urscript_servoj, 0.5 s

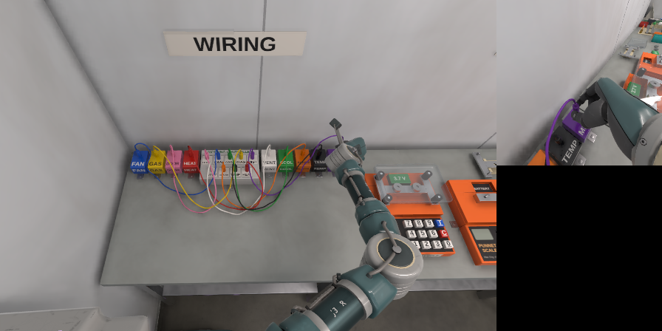R joints 79 60 -97 64 40 -41 120, 708 -523 112, 58 13 -80, 29 -96 5, 2, tips 16 35 124, 16 59 126, 6 45 63, -10 43 56, -22 42 51. Torso joints 686. Base. Camera 114 -176 910, 54 -2 -84, -2 -100 1
servoj([1.3848, 1.0469, -1.6906, 1.1169, 0.7038, -0.7160, 2.0913])
rq_move(249)
set_thumb([0.016, 0.035, 0.124])
set_index([0.016, 0.059, 0.126])
set_middle([0.006, 0.045, 0.063])
set_ring([-0.010, 0.043, 0.056])
set_little([-0.022, 0.042, 0.051])
set_torso([0.686])
set_base([0.000, 0.000, 0.0000])

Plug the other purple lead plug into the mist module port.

servoj([1.3447, 1.0084, -1.6744, 1.0517, 0.7086, -0.6833, 2.1334])
rq_move(255)
set_thumb([0.019, 0.052, 0.118])
set_index([0.019, 0.041, 0.119])
set_ring([-0.011, 0.044, 0.056])
set_little([-0.021, 0.041, 0.051])
set_base([0.000, 0.000, -0.0004])
